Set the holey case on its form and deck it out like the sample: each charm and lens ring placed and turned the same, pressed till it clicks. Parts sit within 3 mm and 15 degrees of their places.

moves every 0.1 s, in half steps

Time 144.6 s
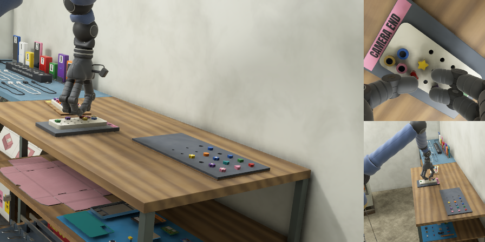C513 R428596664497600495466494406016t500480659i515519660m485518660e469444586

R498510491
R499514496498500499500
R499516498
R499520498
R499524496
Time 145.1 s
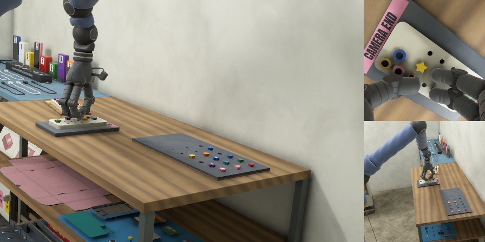C513 R428599663497600493466493406013t500483655i515519660m485518659e469446587

R499524496t500496504
Rt500495506
hold
Rt500494508m500501503
Rt500493508
R499518496t500492509m500500504
R500510494
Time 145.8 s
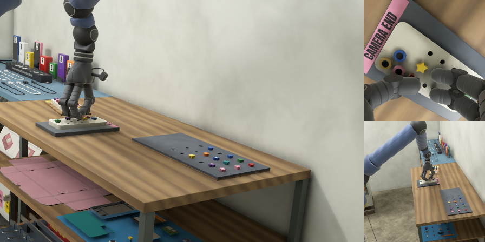C513 R428599663497600494466493406013t500483656i515519660m485518659e469446587

R500496494t500491510
R502478492498502499500t500490509m500501503
R516466488498506499500t500490508
R536460475498508499500t500493504m500500499
R557464462500512500500t500503496m500500498
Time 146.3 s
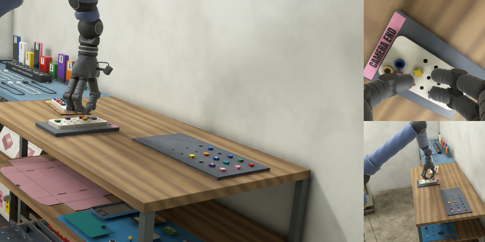C513 R433593660497600493462492408023t500473665i515519660m485519662e472443582

R576474451502516499500t500506494
R591488445501520498500m500500499
R595494444501522498500t500503497
R595496444501522498500
R596498442501524498500t500501499
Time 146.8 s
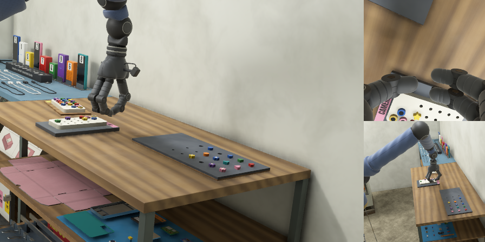C513 R457591646496600496445494417016t500480659i515519660m485519660e490446561

R593498443501524498500
R595496444501524496500
R595496444501526496500
R598496443499526496500
R596496442499526496500
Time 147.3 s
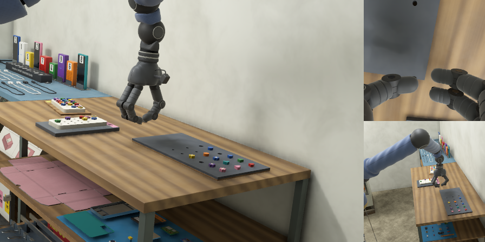C513 R482591631496600497428495431016t500480658i515519660m485519660e504452539

R598496443501526496500
R596496442501526496500e516496438
R598496441501526496500e508490444
R596496442499526496500
R595496444501524496500
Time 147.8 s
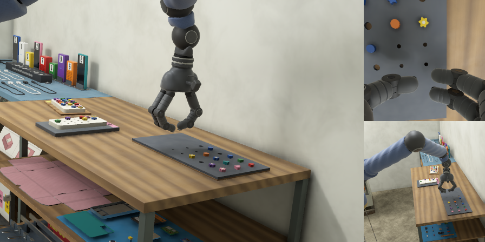C513 R504591618497600499415497448016t500480658i515519660m485519660e507450521

R598498443501522496500
R593504443501522498500
R586512446499520498500
R576524453499518498500
R556532464501514496500
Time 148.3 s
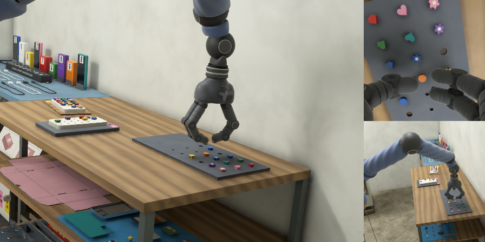C513 R529595603498600500406498466016t500480658i515519660m485519660e508449510

R533536478501510496500
R515532490
R506526493499504498500
R501516496
R497510497
